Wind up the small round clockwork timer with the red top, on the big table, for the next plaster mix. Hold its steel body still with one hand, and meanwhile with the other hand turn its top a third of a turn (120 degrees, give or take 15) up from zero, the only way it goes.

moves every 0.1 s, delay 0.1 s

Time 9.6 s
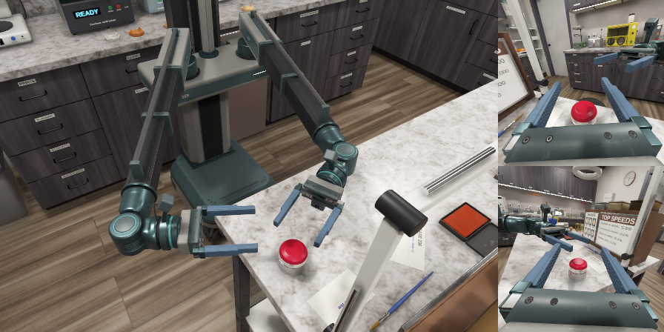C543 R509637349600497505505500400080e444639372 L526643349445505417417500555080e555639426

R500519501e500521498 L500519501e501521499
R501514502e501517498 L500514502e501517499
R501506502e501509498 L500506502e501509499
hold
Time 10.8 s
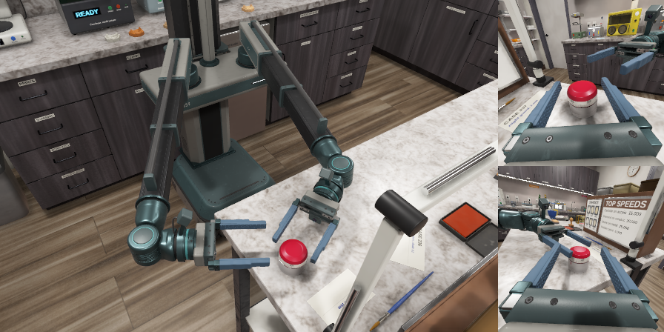C543 R516650350600503505505500400080e449648373 L526658349445515418417500555080e555648425

R528512502499500507500 L500518500508500494500
R525510502499500506500 L500516500507500495500
R519507502500500505500 L500512501506500496500
R514505502500500504500 L500508501504500497500
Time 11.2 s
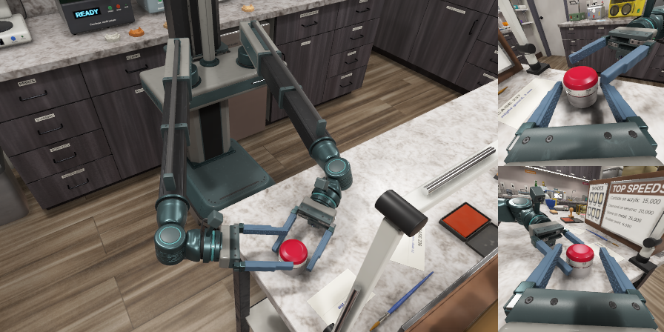C543 R528656350599512505505500400074e460648373 L525666348447528420417500555074e554648423

R510503502500500503500 L500505501503500498500
R506501502 L500502501502500499500
hold
hold
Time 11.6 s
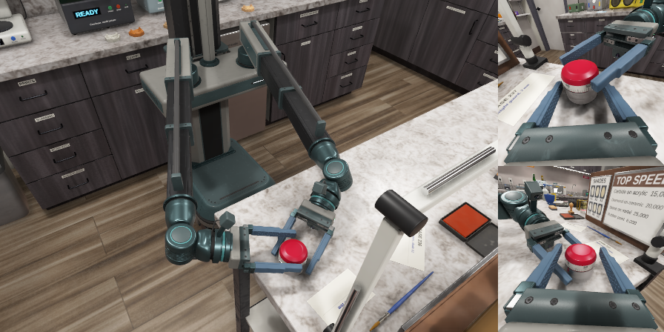C543 R532658350599516505505500400074e465648373 L525669348448532421417500555074e553648422

hold
hold
R500497501500500500476 L500497501500500500476
hold
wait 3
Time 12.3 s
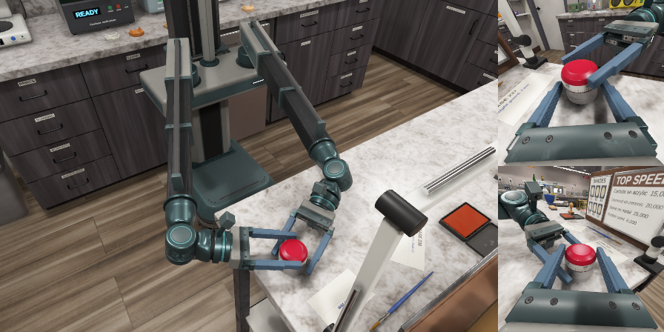C543 R532658350599516505505501400061e465648373 L525669348448532421417500555073e553648422

hold
hold
hold
R500497502499501500500
R500497501499505500500
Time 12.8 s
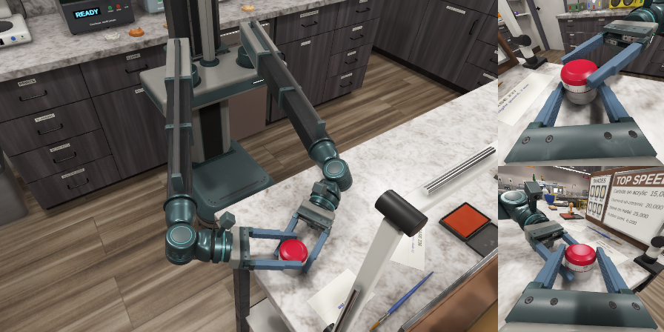C543 R532658350599515505505501400061e465648373 L525669348447532421417500555061e553648422

R500497500500510500500
R500497500500515500500
R500497500500518500500
R500497499499519500500
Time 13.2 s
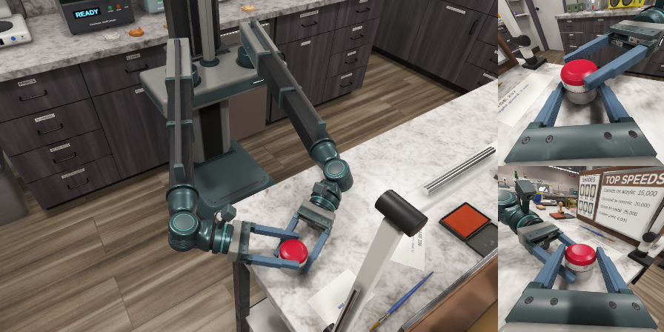C543 R532658350598515492492500400061e465648381 L525669348447532422417500556061e553648422

R499497499499520500500
R499497499500520500500
R499497499500520500500
R499497499500520500500
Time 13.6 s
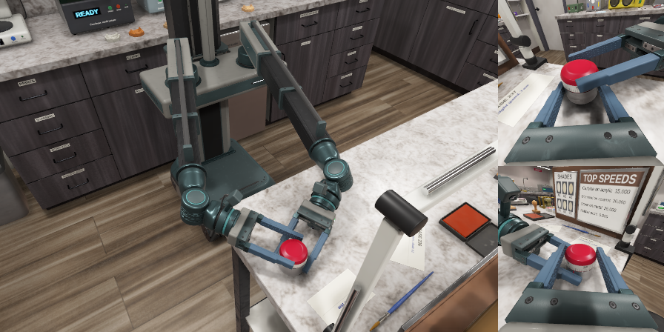C543 R531658349592515464463500407061e468648397 L525669348447532422417500556061e553648422

R498497499499519500500
R498497499499519500500
R498497499500520500500
R498498499500520501500
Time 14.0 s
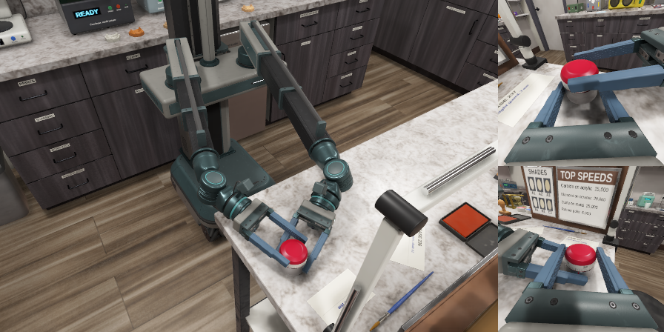C543 R531658348575516436435501424061e475648412 L525669348447532422417500556061e553648422

R498497499500519501500
R498497499499516501500
R498497500499513501514
hold
